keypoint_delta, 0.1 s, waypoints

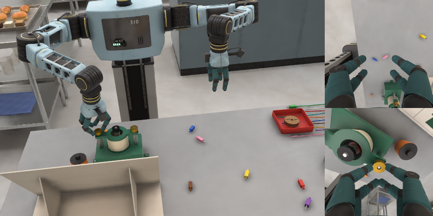R -285 734 954, -10 99 13, -83 0 -56, 20, tips 18 -17 130, 19 19 131, -19 6 126, -19 -6 126. L 165 649 1081, 0 100 0, 8 0 -100, 54, tips 19 35 131, 19 -35 131, -19 -35 131, -19 34 131. Base. Camera 885, -3 57 82, 100 6 0

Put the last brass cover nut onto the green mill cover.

R497502498526500479542500537t500516494i500474488m500491495r500509495 L500499499500500496499500505t500499500i500500500m500500500r500499500 B500499500
